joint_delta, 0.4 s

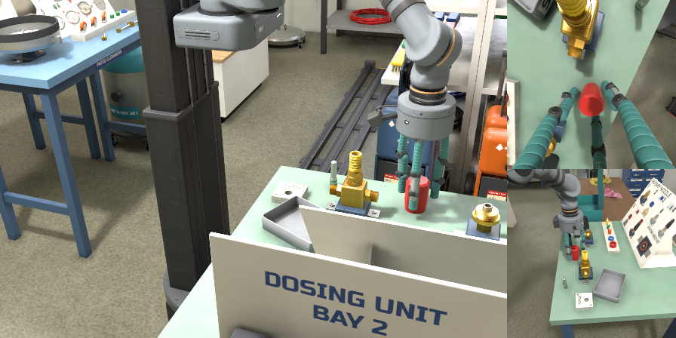R joints 34 -2 69 59 -16 60 -107, 602 -346 35, 0 0 -100, -85 52 0, 56. Torso joints 853. Camera 694 -1343 654, -35 80 -50, 93 37 -5

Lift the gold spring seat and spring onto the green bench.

R505498414532480564476494
